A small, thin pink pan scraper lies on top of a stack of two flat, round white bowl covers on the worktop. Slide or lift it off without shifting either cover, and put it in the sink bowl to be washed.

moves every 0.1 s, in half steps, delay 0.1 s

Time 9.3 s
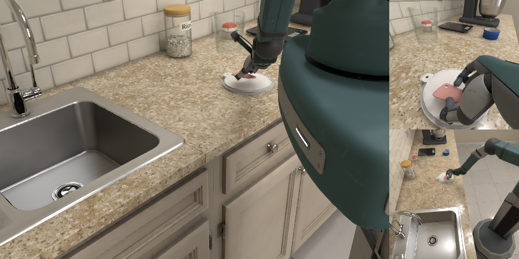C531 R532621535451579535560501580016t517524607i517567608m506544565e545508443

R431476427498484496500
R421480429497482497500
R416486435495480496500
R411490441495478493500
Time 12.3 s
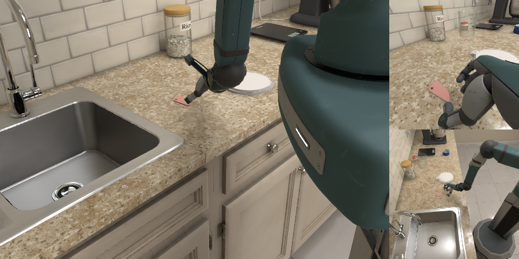C531 R494623504438573530541498591030t516516607i516578607m506544574e524503439

R493514518
R491522526
R492526525
R494530519
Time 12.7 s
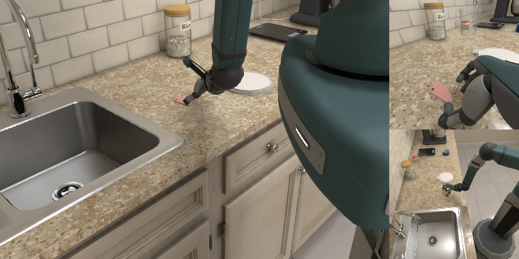C531 R493626508438573529541498591030t516516607i516578607m506544574e524507439

R496526510
R499522504
R502516501
R503510500
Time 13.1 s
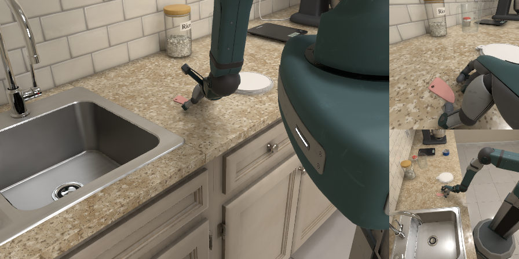C531 R491632511438573529541498591030t516516607i516578607m506544574e524514440

R502504501
hold
hold
R500498500
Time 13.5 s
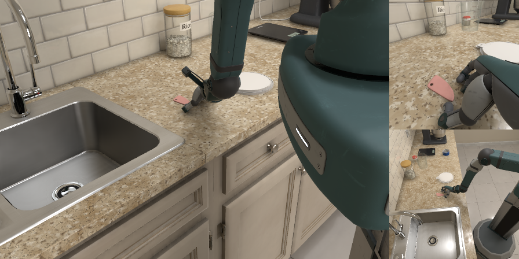C531 R492633511438573529541498591031t516516607i516578607m506544574e524515440

R502496501
R503498505
R505500510500502500500
R505500512
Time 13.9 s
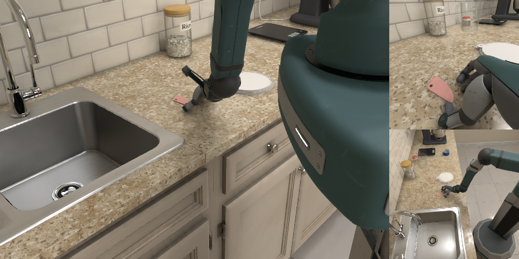C531 R492633512438573530542498591031t516516607i516578607m506544574e524515440

R505498512500502500500
R505498512
R507500514500502500500
R507500514
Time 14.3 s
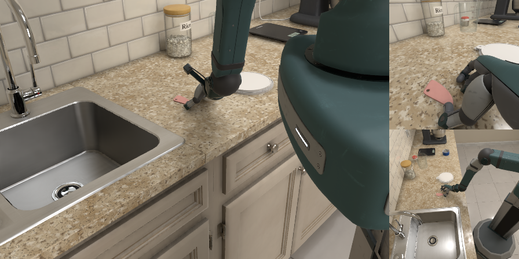C531 R493633514438573530543498590031t516516607i516578607m506544574e525515440

R506500511500502500500
R505500507
R502498501
R496494499
